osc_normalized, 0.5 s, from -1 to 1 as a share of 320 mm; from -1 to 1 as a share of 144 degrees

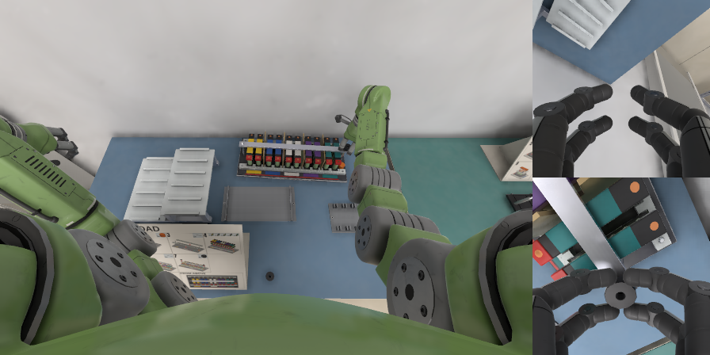R 616 -331 104, -1 0 -100, 83 -55 -1, 5, tips 19 -11 131, 18 10 131, -18 9 131, -18 -10 131. L 399 520 384, 38 32 -87, -65 76 0, 17, tips 18 16 146, 18 -17 147, -18 -17 146, -18 16 146. Base. Head 0 62. Camera 98 1 823, 47 0 -88, 0 -100 0

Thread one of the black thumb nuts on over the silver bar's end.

[0.000, 0.000, 0.000, 0.000, 0.000, 0.000, 0.81, 0.000, -0.014, 0.000, 0.000, 0.017, 0.000, 0.000, 0.013, 0.000, 0.000, -0.020, 0.000, 0.000, 0.000, 0.000, 0.000, 0.000, 0.000, 0.73, 0.000, 0.000, 0.000, 0.000, 0.000, 0.000, 0.000, 0.000, 0.000, 0.000, 0.000, 0.000, 0.000, 0.000, 0.000, 0.000, 0.000]
